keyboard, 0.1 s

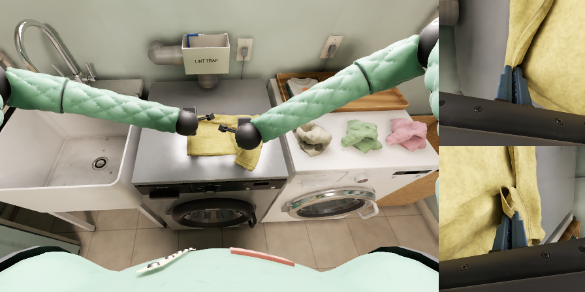R 92 695 545, -1 71 71, 0 -71 71, 3. L -116 697 601, 0 71 70, 0 70 -71, 3. Base. Head 0 56. Camera 722, 0 83 55, 100 0 0

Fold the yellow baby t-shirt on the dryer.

R> x3 L> a1 x1
